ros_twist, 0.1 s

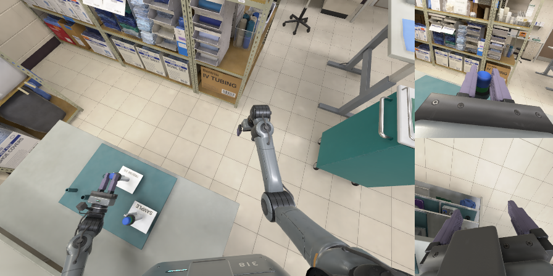R 529 -251 142, 0 0 -100, 0 -100 0, 94. L 337 439 180, 97 -23 -3, -23 -97 -1, 28. Base. Camera 216 -4 908, 36 -3 -93, -7 -100 0

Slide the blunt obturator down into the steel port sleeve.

right_twist: {linear: {x: 0.000, y: 0.000, z: 0.000}, angular: {x: 0.00, y: 0.00, z: 0.00}}
right_gripper: {position: 0.094}
left_twist: {linear: {x: -0.001, y: -0.001, z: -0.005}, angular: {x: 0.00, y: 0.00, z: 0.00}}
left_gripper: {position: 0.042}
cmd_vel: {linear: {x: 0.000, y: 0.000}, angular: {z: 0.00}}
